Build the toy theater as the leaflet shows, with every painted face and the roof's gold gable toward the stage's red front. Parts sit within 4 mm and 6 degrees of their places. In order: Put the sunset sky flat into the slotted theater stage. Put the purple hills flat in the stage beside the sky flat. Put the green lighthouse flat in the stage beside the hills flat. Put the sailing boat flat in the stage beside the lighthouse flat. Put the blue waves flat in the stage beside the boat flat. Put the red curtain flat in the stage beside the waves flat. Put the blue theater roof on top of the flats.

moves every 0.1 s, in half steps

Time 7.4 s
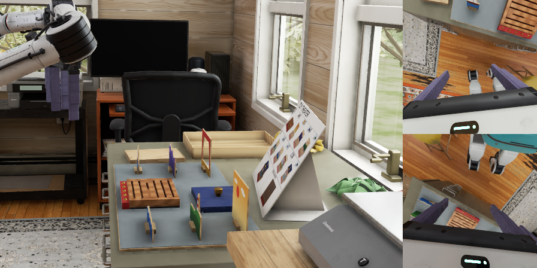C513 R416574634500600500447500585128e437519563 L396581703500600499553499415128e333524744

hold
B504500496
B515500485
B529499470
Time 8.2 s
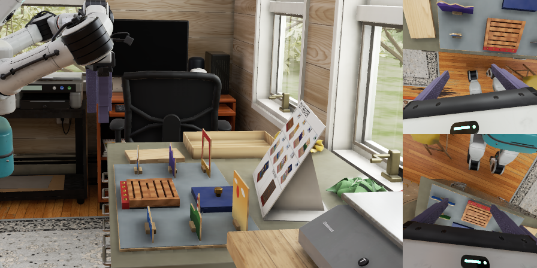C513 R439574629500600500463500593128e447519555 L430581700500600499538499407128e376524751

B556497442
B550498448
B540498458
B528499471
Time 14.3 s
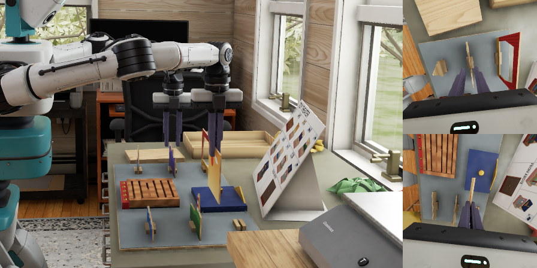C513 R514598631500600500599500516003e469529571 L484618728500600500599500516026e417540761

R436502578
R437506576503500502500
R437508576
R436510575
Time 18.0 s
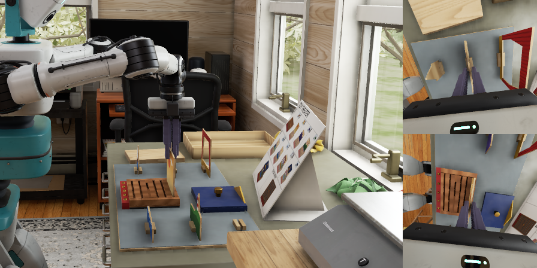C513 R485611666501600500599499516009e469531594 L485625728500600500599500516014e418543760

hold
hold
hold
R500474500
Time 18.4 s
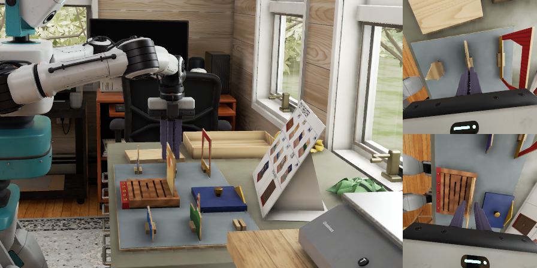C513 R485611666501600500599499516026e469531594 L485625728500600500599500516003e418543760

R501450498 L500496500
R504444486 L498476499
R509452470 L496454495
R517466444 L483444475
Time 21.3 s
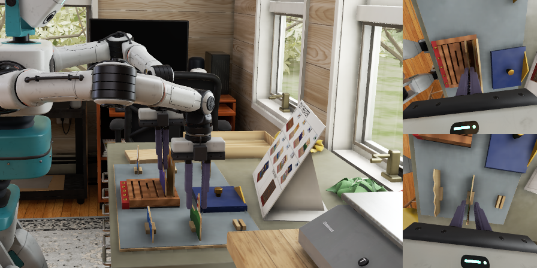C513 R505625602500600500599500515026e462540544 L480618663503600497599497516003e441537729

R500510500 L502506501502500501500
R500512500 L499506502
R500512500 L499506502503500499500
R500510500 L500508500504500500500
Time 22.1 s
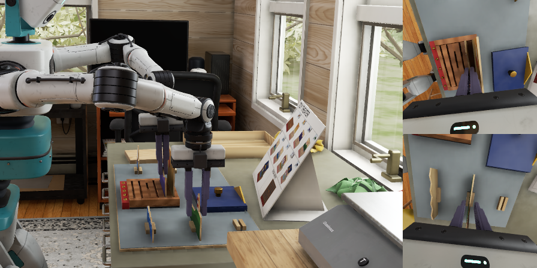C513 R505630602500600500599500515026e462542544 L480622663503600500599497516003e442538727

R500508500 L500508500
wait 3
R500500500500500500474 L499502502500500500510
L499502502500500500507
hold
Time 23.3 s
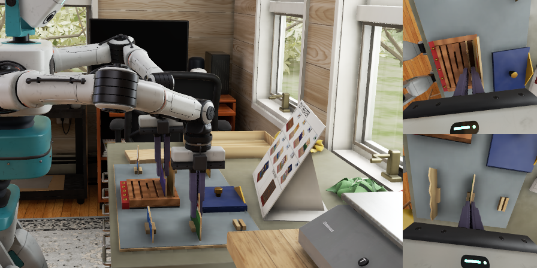C513 R505631602500600500599500515003e462542544 L480623663503600500599497516010e442539727

hold
hold
R500478500e499484502 L500470500
R495454504 L500438500
R479444515 L499414502
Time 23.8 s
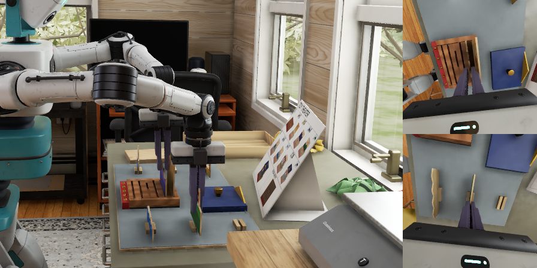C513 R504626602500600500599500515003e462539544 L480616663503600500599497516010e442536727

R458448525 L498406503
R439458540502500501500 L493422522
R427470551 L484446544501500503500
R425484562501498503500 L472474570
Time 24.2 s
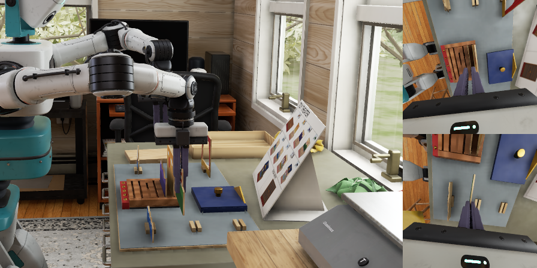C513 R492617611501600500599499515003e461534544 L478599668502600500599498516010e438528732

R430494569502498504500e515484536 L464496591e452496579
R439500577503500502500 L463512600501500503500e445504583
R449504584 L461524598e442518579
R459506590 L459532597500500504500e435520577
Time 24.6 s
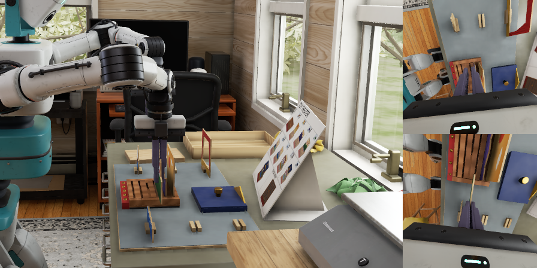C513 R478616628500600501599500516003e465531555 L470601689502600500599498516010e426529750

R469508594 L461534598e432524570
R477510596 L462534597e429528564
R487514596 L460536596e426528557
R498518589 L464536591e427526548
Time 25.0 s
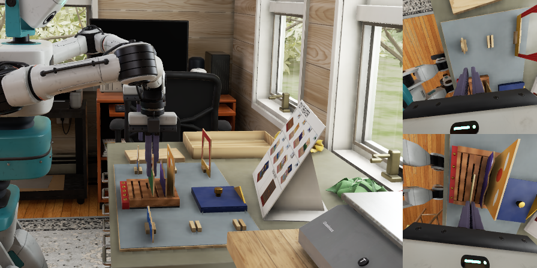C513 R473618646499600501599501516003e470532575 L462608708500600499599500516010e409535765

R506520577 L467534581
R510518556 L475528562
R512514536 L483520541
R509508515 L493510519
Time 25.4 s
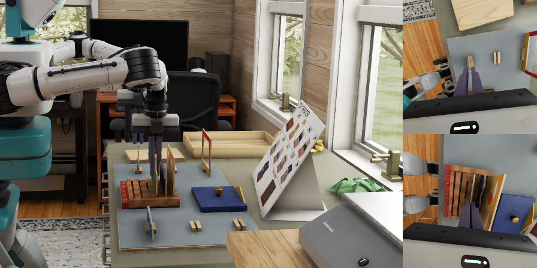C513 R474622661499600501599501516003e470536588 L456615724500600499599500516010e397540772

hold
R501500498
hold
R500500500 L502500501500500500516
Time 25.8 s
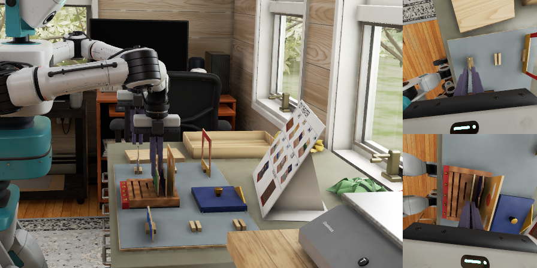C513 R475623662499600502599500516003e470536588 L455616725500600500599500516010e397540772

R500502500 L502504501
R500506500 L503508499502500501500
R501508498 L503510499
R501508498 L503512499
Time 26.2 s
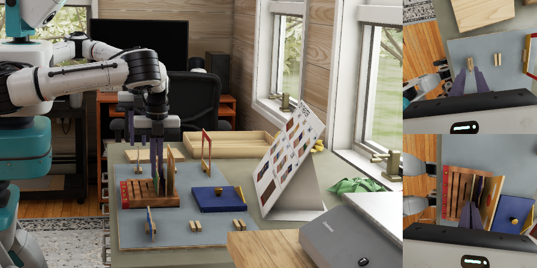C513 R475624662499600502599500516003e470537588 L456617725500600500599500516026e398541771

R500506500 L503512499
R500504500 L500512500
R501504498498500499500 L500510500
R501506498 L500510500
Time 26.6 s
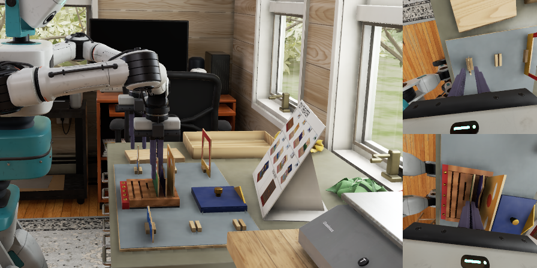C513 R475625662499600502599500516003e471538589 L456619725500600500599500516026e398541771

R500506500498500499500 L500512500
R500508500498500499500 L500512500
R500508500 L500510500
R499508502 L500510500
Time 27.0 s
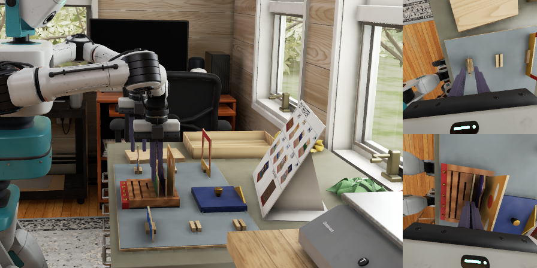C513 R475627662500600500599500516003e471538590 L456622725500600500599500516026e398542771

R499510502 L500510500
R500510500 L500512500
R500506500 L500508500
hold
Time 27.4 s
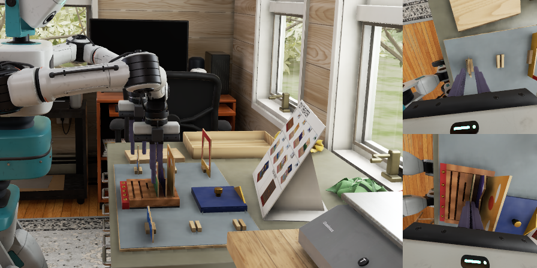C513 R475628662500600500599500516003e471539590 L456624725500600500599500516026e399543771

R500502500
hold
R500502500500500500510 L500500500500500500474
hold
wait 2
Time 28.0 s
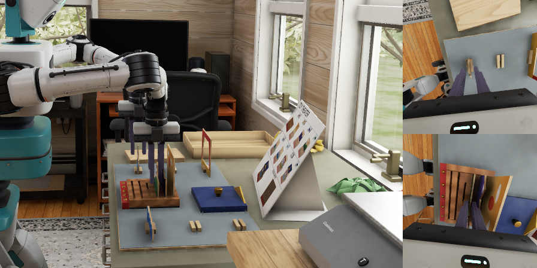C513 R475629662500600500599500516013e471539590 L456624725500600500599500516018e399543771

hold
hold
hold
hold
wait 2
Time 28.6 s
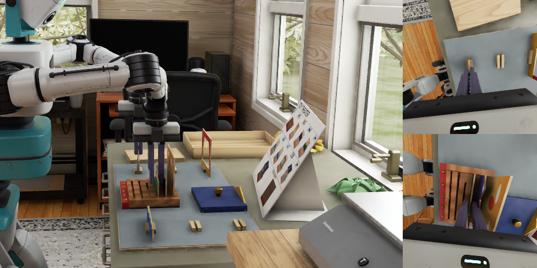C513 R475629662500600500599500516013e471539590 L456624725500600500599500516004e399543771

R500474500
R500446500 L500496500
R500422500 L501478498
R499412497 L502458494498500499500
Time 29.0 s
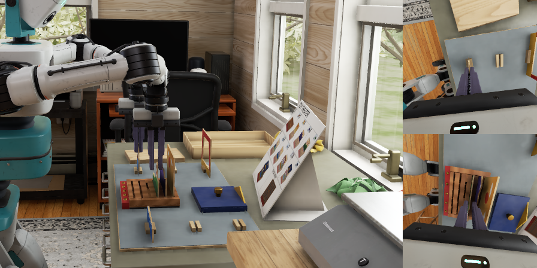C513 R475615662501600500599499516013e470534589 L456621725499600500599501516004e399543771

R500426486 L507446471496500500500
R499448468499500502500 L512448444492500497500e527470484
R501474439 L518462419491500499500e542474479
R502494416 L521476404488500500500e553484472
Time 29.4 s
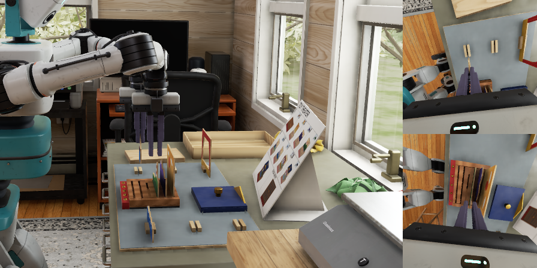C513 R475606652500600500599500516013e469528580 L459611711501600494599500516004e404537768

R502510407 L522488395487500499500
R502520404e487504409 L522496395488500497500
R503526402e482506413 L523504396489500498500
R502530404 L522508398492500497500
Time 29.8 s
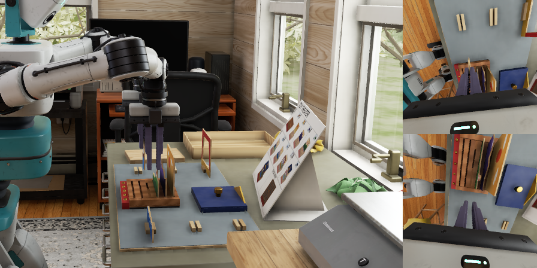C513 R476610631500600500599500516013e466528560 L464611688501599487599501516004e418536759

R504536405 L520514406
R502540407 L518520419497500498500
R503542409 L513520442
R504544412 L509516463
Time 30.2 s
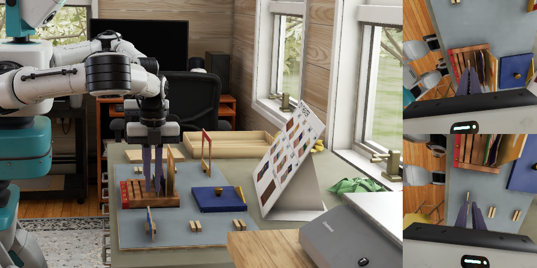C513 R476618613500600500599500516013e459534541 L467614673502599485599500516004e430537748

R502542418 L505510482
R501536427
R501526446e470508462
R502518463 Le499490497
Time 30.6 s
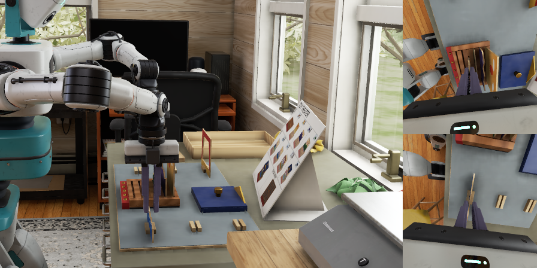C513 R477627596500600500599500516013e451539529 L468616670503599485599500516004e431538746

R502508482
hold
R500500500
R500500500
R500500500500500500513
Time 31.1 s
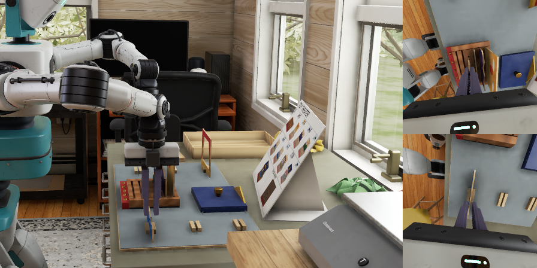C513 R477627594500600500599500516013e450539527 L468615671503599485599500516004e431537746

R500504500 L500504500
R502508501 L500508500
R502510501 L500510500
R500510500 L501510503
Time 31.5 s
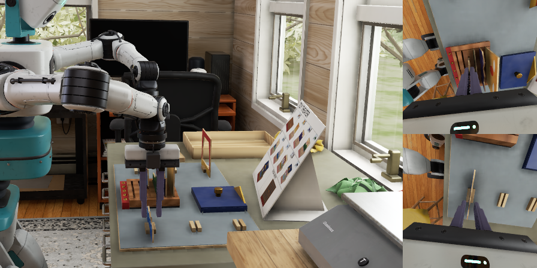C513 R477629594500600500599500516026e450540528 L468617671503599485599500516004e431537746

R500510500 L498508506
R500510500 L499504509502500501500
R500510500 L501500503504500500500
R500510500 L501502498511500502500
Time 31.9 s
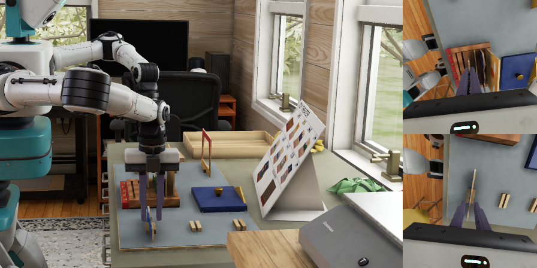C513 R477631594500600500599500516026e451541528 L468618671502599485599500516004e431538746

R500510500 L499502497513500501500
R500510500 L499502497513500501500
R499510502 L501504498511500502500
R500510500 L502504497511500502500
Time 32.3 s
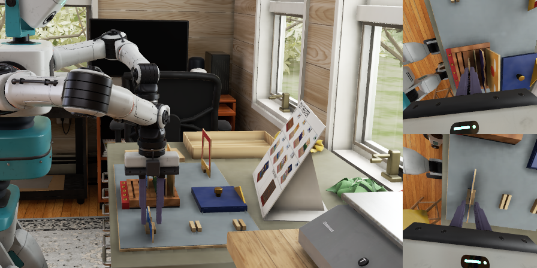C513 R477633595500600500599500516026e451542528 L468618670501600494599500516004e435536741

R500510500 L500506496511500502500
R500508500 L500508496511500502500
R500506500 L499508497
L501510498
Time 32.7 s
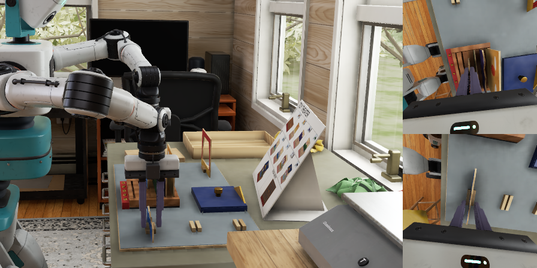C513 R477635594500600500599500516026e451543529 L468620669500600500599500516004e438536736

L501510498
L501510498
hold
L498502499
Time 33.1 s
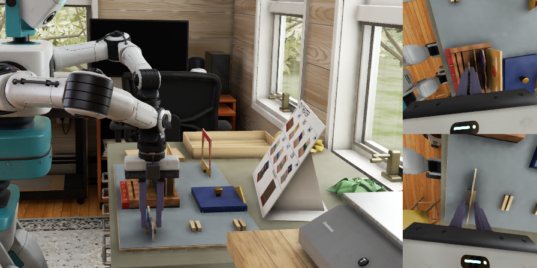C513 R477635594500600500599500516026e451543529 L468622669500600500599500516004e438537735

L500502500500500500500
hold
R500500500500500500474 L500502500500500500511
hold
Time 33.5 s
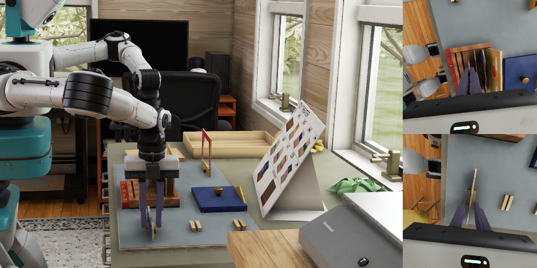C513 R477635594500600500599500516026e451543529 L468622669500600500599500516004e438537735

hold
hold
hold
hold
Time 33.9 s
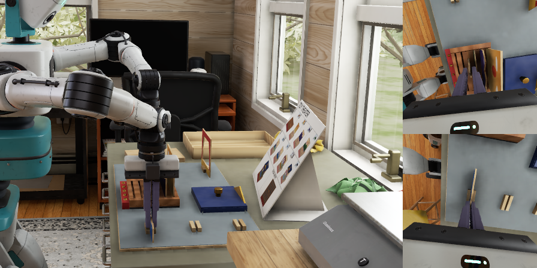C513 R477635594500600500599500516003e451543529 L468622669500600500599500516015e438537735

hold
hold
R502476501 L500470500
R500454507 L501440503
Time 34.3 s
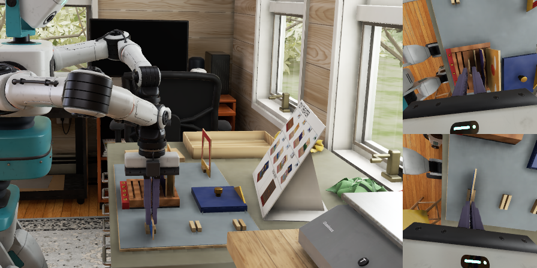C513 R477632595500600500599500516003e451542528 L468617669500600500599500516015e438536735

R494446527 L508426514
R489450550502498501500 L518428531
R484460573 L536438556
R481472590e546472569 L547452575
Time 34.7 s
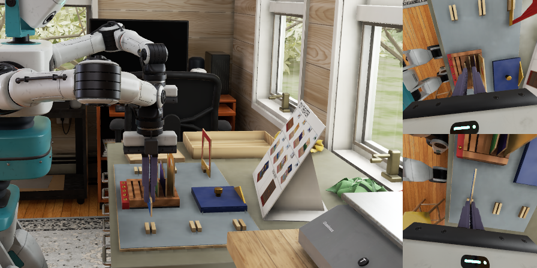C513 R474622607500600501599500516003e455537534 L474603678500600500599500516015e434530740

R478486598502500501500 L554470587
R480496599 L559482590
R480504599 L561494591
R479506600504500500500 L562502592
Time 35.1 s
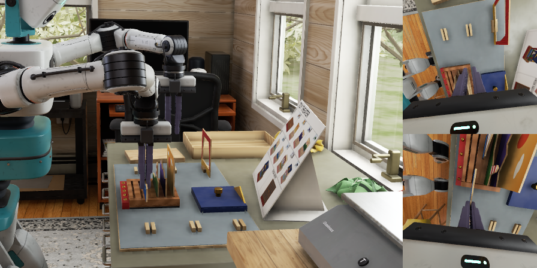C513 R470621627499600501599501516003e465534554 L485599695500600500599500515015e430531746

R480510599e526500593 L562506592
R481512597 L562506589
R484516589 L562508589
R487520580 L562510589
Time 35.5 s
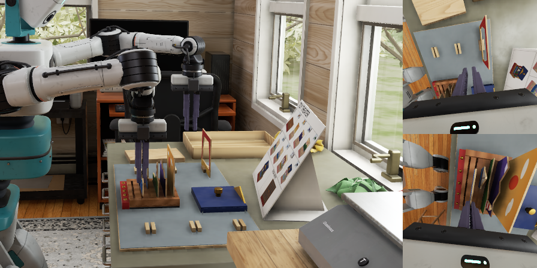C513 R466624650499600502599501516003e470536575 L501601718499600500599501516015e431534746

R493520560 L561514584
R495516537 L554520575
R498508518 L540520556501498498500
L527516536
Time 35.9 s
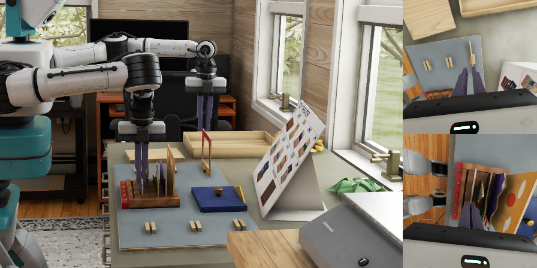C513 R465627658499600502599501516003e471538584 L511605733499600499599501516015e436539740

L514508516503500499500
L505502503
hold
hold
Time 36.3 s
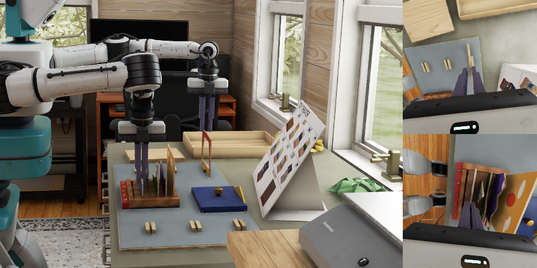C513 R465627657499600503599501516003e471538584 L512605734499600500599501516015e437540738

L502500501500500500512
R500504500500502500500 L503504499
R500508500 L504510498499500497500
R500510500 L506510499
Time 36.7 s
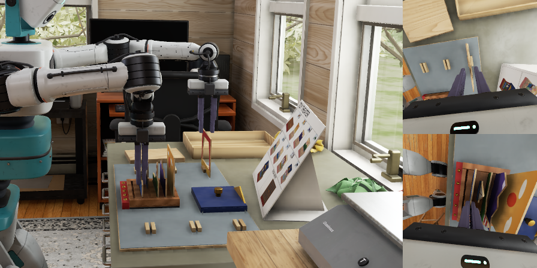C513 R465628657499600503599501516003e471539584 L512606734500600500599500516027e437540738

R500508500499500497500 L504510500
R501506498498500499500 L503512499
R499504497497500501500 L501512498
R499506497496500500500 L500510500
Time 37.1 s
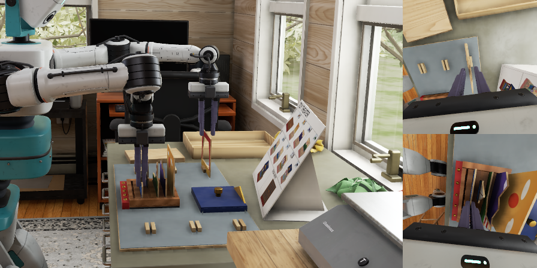C513 R465629657500600501599500516003e471539585 L513609734500600500599500516027e438541738

R500508500 L500510500
R500510500 L500512500
R500510500 L500512500
R500510500 L500510500
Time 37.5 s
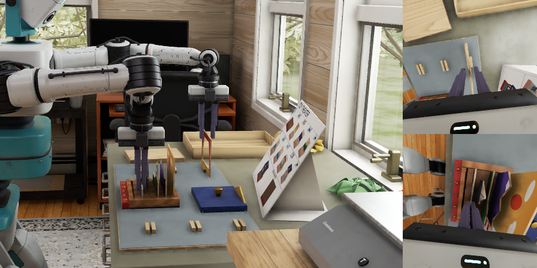C513 R465632657500600500599500516003e471540586 L513612734500600500599500516027e438543738

R500510500 L500510500
R500508500 L500508500
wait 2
R500502500500500500511 L500500500500500500474
hold
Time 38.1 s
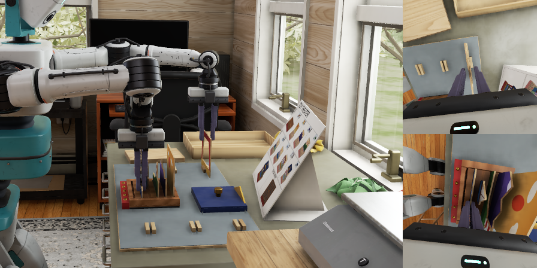C513 R465633657500600500599500516003e471541586 L513613734500600500599500516027e438543738

hold
hold
hold
hold
hold
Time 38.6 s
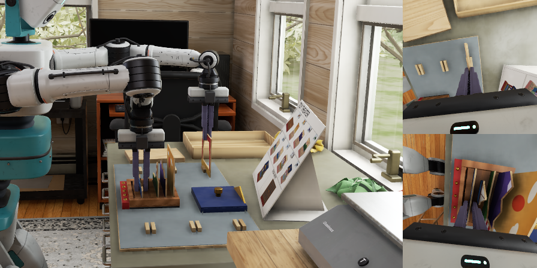C513 R465633657500600500599500516014e471541586 L513613734500600500599500516003e438543738

hold
R500472500 L498474499
R500440500 L493448496
R500414500500504500500 L474438486
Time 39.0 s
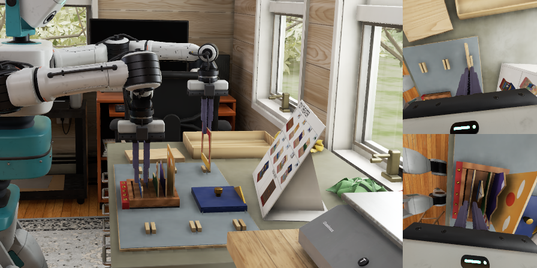C513 R465624657500600500599500515014e471538585 L512605733501600500599499516003e437540739

R504402500500510500500 L452444472e459458545
R523404501498520499500 L429456459e450462556
R543416499497532501500 L412468451e445472557
R568438498499544502500 L408478451496500502500e445482553
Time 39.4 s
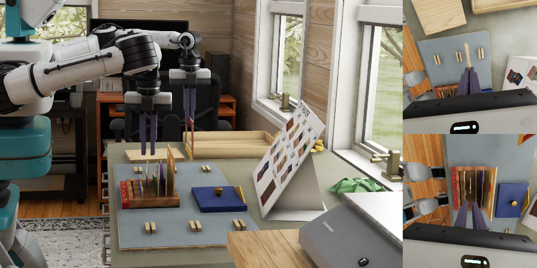C513 R472604657500600500600500496014e469528583 L495596724502600501599498516003e426532751

R588458499500552500500 L406484450e448486545
R600482500500554500500 L406488447e454486535
R604502500500554500500 L406490447
R603524499499554497500 L408492444
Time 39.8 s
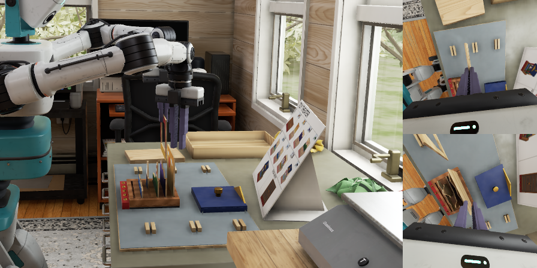C513 R494601657499600500589501455014e469528586 L475594713501600499599499516003e416529759

R597544500499550497500 L409496438496500502500
R585564500499544497500 L417500429
R577576499499538497500 L430506420
R566578497499532497500 L449512408e532486473
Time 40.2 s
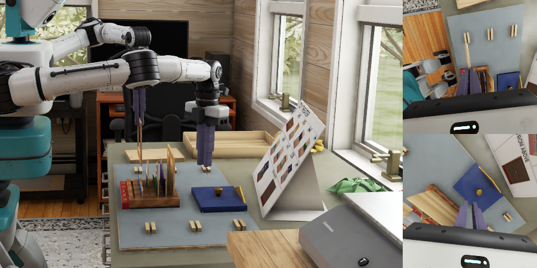C513 R512615656498600499570501429014e470538595 L458594697501600498599499516003e413528760

R559574497500526496500 L469518400e550482456
R543558499502514497500 L486522396497502501500e562488440
R529540499501506498500 L500528396e565494432
R516520501 L510530402497500501500
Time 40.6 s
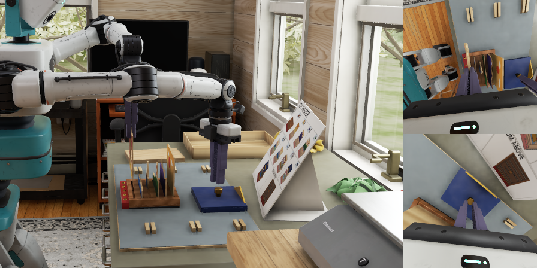C513 R520626656499600500562501422014e469547602 L456600674500600498599500515003e426525747

L514530414
L513526435
L510518459
L506510480
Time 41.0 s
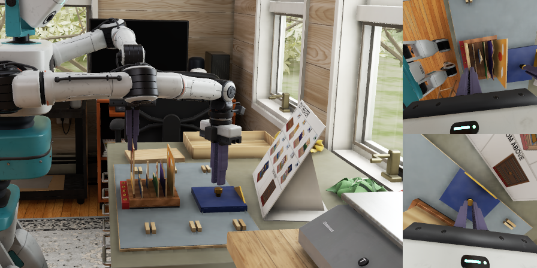C513 R520626656500600500563500422014e469548603 L458604662500600498599500516003e436527735

hold
L500500500
hold
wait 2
R500502500500500500536 L500502500
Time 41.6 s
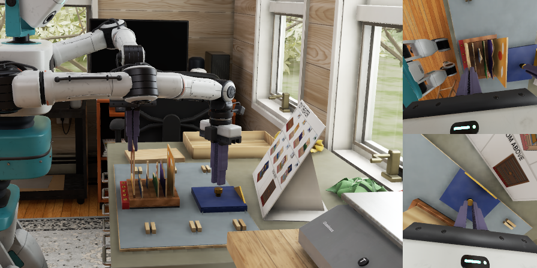C513 R520626656500600500563500422014e469548603 L458605661500600497599500516003e436527734

R502502501 L501504498
R502502501 L501508498
R501506503500498500500 L500508500
R501510503 L500506500
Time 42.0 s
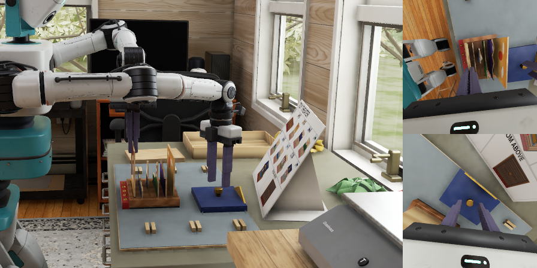C513 R521627656500600500563500423050e469548603 L458606661500600497599500516003e436528734

R500512500 L500504500
R501512498 L500504500503500499500
R501512498 L498506499504500500500
R500512500 L501508498
